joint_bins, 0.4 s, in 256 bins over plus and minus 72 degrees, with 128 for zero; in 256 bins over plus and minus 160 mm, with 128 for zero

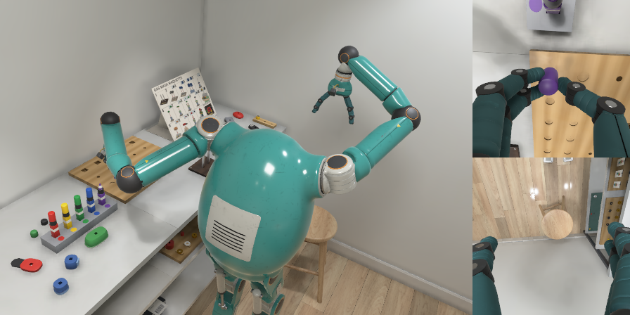R joints 115 51 -51 99 119 -115 -6, 362 -89 1233, 0 0 -100, 0 100 0, 126, tips 0 -75 146, 12 74 147, -12 74 147. L joints -57 24 78 114 -103 106 39, -134 599 919, 0 -3 -100, -2 100 -3, 12, tips 0 14 145, 12 -16 146, -12 -13 146. Torso joints 475. Base. Camera -1047 -434 1896, 74 39 -55, 52 -85 9

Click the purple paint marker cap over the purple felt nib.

128 128 128 128 128 128 128 255 128 128 128 128 128 128 128 128 128 117 124 139 115 136 131 108 0 128 126 126 128 130 126 128 131 127 128 128 128 128
